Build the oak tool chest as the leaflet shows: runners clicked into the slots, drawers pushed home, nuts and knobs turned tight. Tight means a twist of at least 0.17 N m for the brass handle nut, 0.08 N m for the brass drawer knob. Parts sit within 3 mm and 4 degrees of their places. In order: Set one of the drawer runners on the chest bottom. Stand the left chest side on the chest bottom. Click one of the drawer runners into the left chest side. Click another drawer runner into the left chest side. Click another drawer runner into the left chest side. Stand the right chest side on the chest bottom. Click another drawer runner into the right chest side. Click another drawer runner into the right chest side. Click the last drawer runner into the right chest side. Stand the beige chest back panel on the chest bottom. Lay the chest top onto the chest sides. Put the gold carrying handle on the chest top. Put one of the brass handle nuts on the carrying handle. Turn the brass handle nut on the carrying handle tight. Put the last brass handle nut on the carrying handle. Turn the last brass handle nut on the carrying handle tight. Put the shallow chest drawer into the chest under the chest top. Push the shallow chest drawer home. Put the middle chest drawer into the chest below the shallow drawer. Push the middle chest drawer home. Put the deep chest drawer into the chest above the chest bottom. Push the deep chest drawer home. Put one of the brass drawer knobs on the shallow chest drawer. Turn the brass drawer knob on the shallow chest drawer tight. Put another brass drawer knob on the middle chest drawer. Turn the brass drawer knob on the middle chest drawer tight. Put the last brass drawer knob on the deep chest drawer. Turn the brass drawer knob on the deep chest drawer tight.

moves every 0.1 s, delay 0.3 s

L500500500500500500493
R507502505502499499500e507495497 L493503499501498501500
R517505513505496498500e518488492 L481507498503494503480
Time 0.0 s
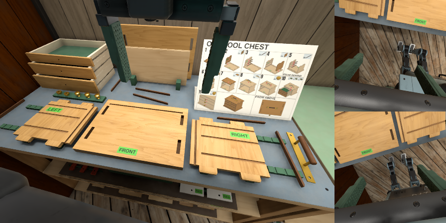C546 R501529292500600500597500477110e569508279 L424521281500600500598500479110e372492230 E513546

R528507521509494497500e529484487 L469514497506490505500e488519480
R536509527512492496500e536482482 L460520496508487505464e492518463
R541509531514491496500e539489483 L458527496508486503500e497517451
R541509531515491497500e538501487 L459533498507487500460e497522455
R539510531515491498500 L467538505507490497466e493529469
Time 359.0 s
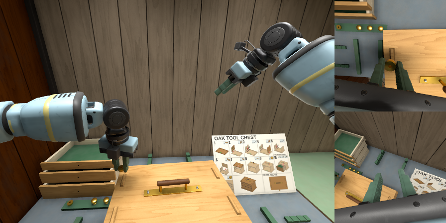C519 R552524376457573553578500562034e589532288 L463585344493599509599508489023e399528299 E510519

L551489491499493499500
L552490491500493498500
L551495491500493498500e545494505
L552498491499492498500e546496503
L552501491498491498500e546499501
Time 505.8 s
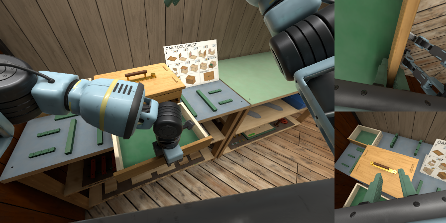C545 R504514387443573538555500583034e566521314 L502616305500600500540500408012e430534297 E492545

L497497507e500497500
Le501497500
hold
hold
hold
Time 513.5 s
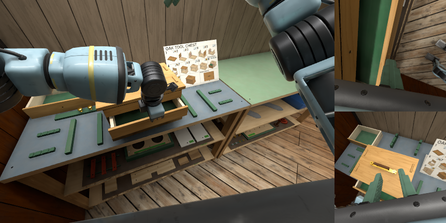C545 R504514387443573538555500584034e566522314 L485600341488595527539530413000e425527295 E492545

L499511502516500506500
L498512504515500506500
L497508509512500505500
L495506514507500503500
L492503520503500502500
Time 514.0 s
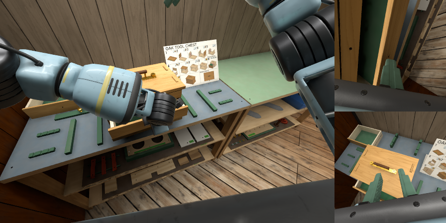C545 R504514387443573538555500583034e566522314 L485604341477581554533559426000e432523295 E492545

L489501523
L488501526500500500500e494502500
L489501526e495502500
L491501522e496503500
L493501516
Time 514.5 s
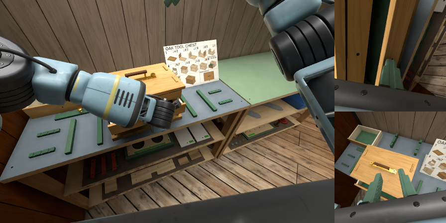C545 R504514387443573538555500583034e566522314 L481606350473574562530568432000e434526296 E492545

L496501509
hold
hold
hold
L499501503
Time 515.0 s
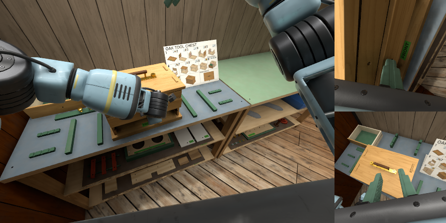C545 R504514387443573538555500583034e566522314 L478606358473574562530567432000e432527297 E492545

L498501505
L497501507
L498501506
L498501506
L498501507
L497501508
L500501501
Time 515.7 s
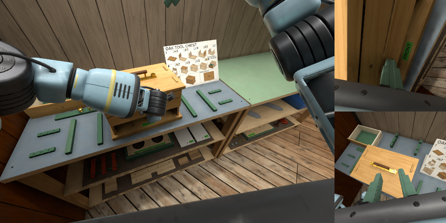C545 R504514387443573538555500583034e566522314 L477606360473574562530567432000e432528297 E492545

hold
hold
hold
hold
hold
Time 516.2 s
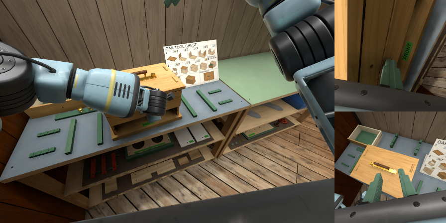C545 R504514387443573538555500583034e566522314 L477607360473574562530567432000e432528296 E492545

L503491494
L505481486499500499510
L503469482497501496500
L497461482495503493512e473472487
L489457487494503492500
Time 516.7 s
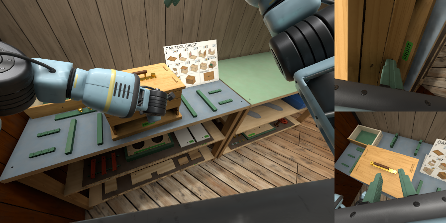C545 R504514387443573538555500583034e566522314 L477605359473574562530567432000e432527296 E492545

L481459493493502492509
L473464498493503492500
L467469501493503492503
L461477503493502492500e458498479
L458483505493502491500e459503478
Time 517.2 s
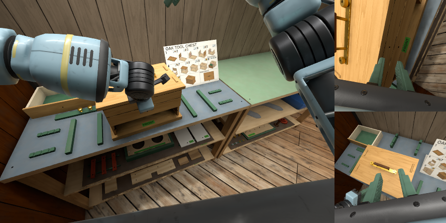C545 R504514387443573538555500584034e566522314 L474585352484582556535557426027e417515289 E492545

L456491505492503491500e461510479
L456494504492503491500e466513481
L463497502493502492500e474512485
L474493501495502494500
L487494500497501497500
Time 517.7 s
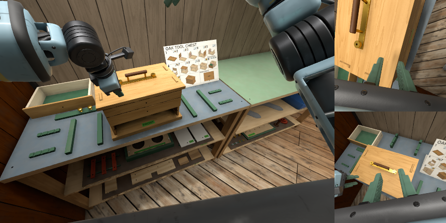C545 R504514387443573538555500584034e566521314 L453573353502589545539541417030e395515278 E492545

hold
L501500500500500500500
hold
hold
B507502500
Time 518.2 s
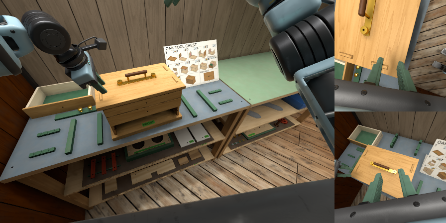C545 R504514387443573538555500583034e566522314 L441571353512592537540530413030e387519272 E492545

B518504500
B532507500
L498504505 B543510500
B552512500
B557513499
